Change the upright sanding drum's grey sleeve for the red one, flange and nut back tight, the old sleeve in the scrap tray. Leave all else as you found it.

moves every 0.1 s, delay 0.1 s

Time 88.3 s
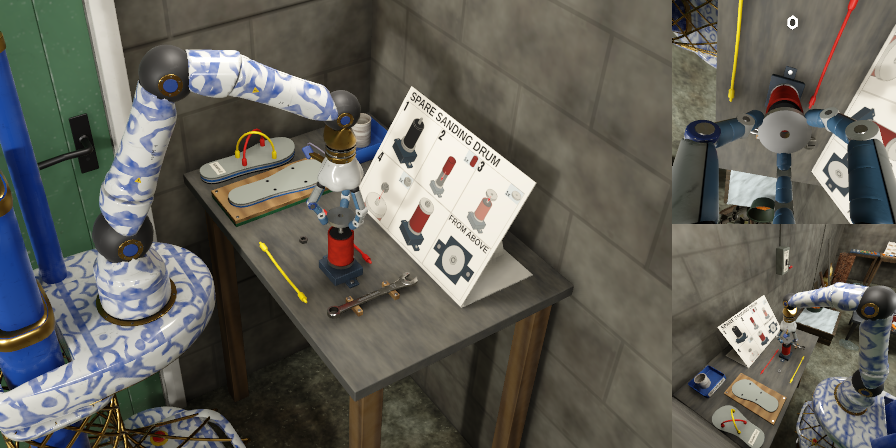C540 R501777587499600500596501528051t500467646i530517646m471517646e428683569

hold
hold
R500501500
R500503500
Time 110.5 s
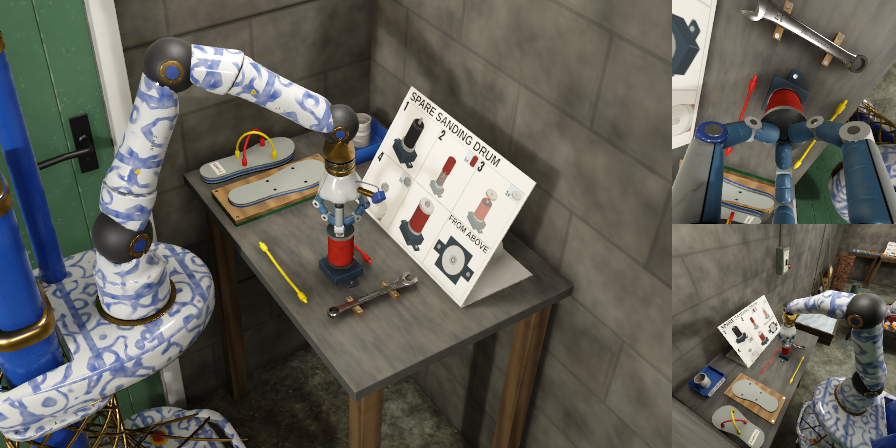C540 R501784587501600500411500454013t500486632i513507632m487507632e428686580

R500501500500463501500t500497500i502501500m498502500
R500501500500454500500t500495500i505503500m496503500
R500500500500449500500i505503500m496503500
R500500499499446500500
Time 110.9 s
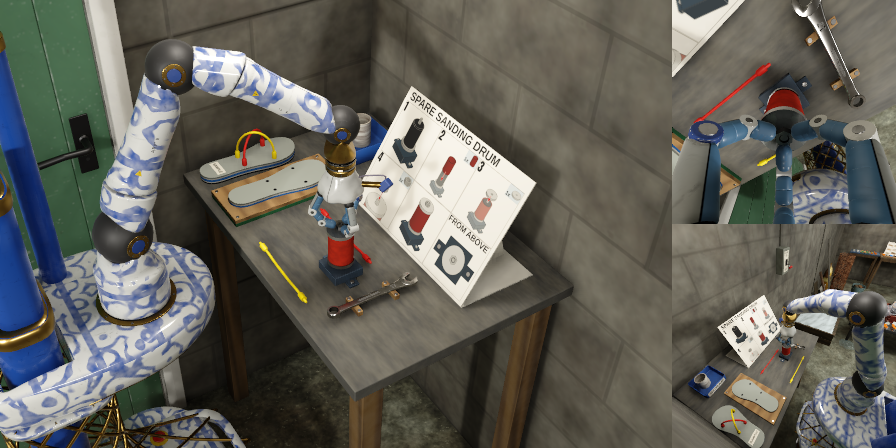C540 R501784587500600500450500413021t500481632i516509632m484509632e428686578

R500500500499446500500i501501500
R500500500500447500500
R500499500500447500500
R500499500500446500500
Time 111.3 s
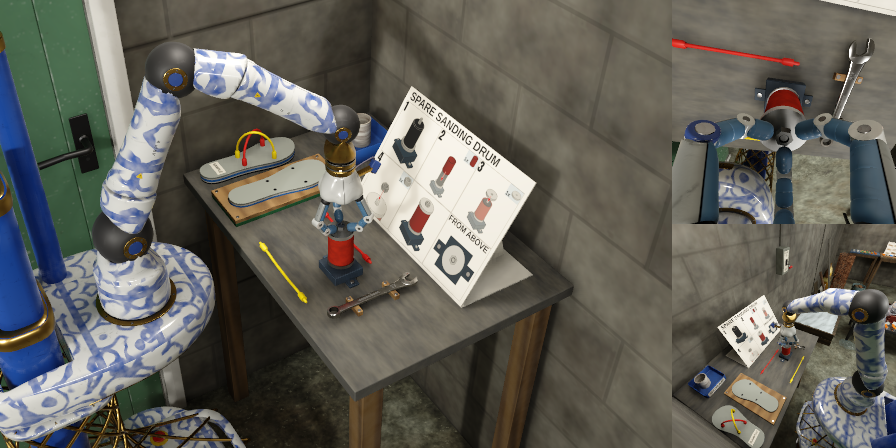C540 R501784587500600500526500403026t500479632i518511632m482511632e429685575

R500500500500447500500
R500500500500447500500
R500500500500447500500
R500500499499446500500
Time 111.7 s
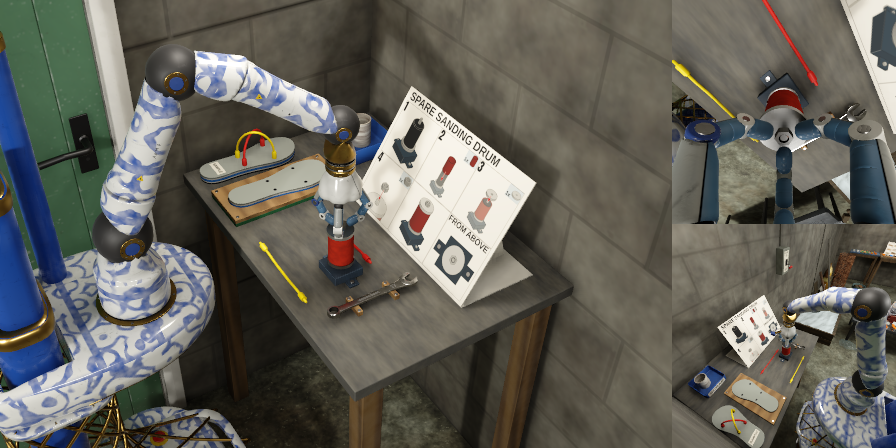C540 R501784587500600500586500449026t500479632i518511632m482511632e430685572

R500500500499447500500
R500500500500447500500
R500500500500447500500
R501500500499446500500
